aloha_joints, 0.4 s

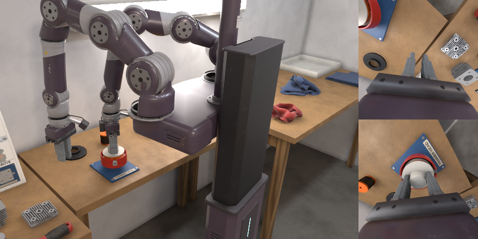R joints -42 62 9 97 1 13 -10, 354 73 896, -1 0 -100, -77 63 1, 42. L joints 13 49 15 111 3 6 -2, 389 266 935, -1 -1 -100, -24 97 -1, 20. Torso joints 859. Base. Camera -506 846 1558, 53 -74 -43, -80 -59 4
[0.232, 0.854, 0.261, 1.929, 0.046, 0.103, -0.037, 0.21, -0.726, 1.083, 0.149, 1.692, 0.016, 0.226, -0.174, 0.44, 0.859, 0.000, 0.000, 0.000]

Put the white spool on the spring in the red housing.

[0.232, 0.853, 0.261, 1.931, 0.046, 0.103, -0.036, 0.21, -0.726, 1.097, 0.153, 1.683, 0.015, 0.219, -0.174, 0.41, 0.859, 0.000, 0.000, 0.000]
